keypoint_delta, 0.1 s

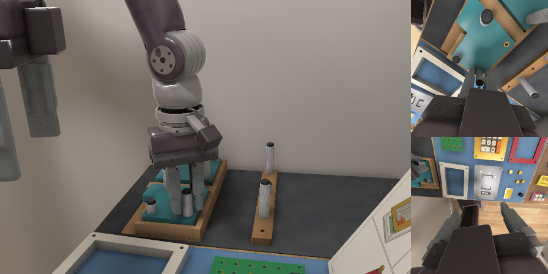R -167 116 326, 0 100 0, 5 0 -100, 94. L -39 294 530, 1 100 0, 96 -1 29, 24. Camera 1203, -1 34 94, 100 3 0

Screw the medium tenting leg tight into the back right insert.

R500500500500500500500500500 L501501500472500500525499500
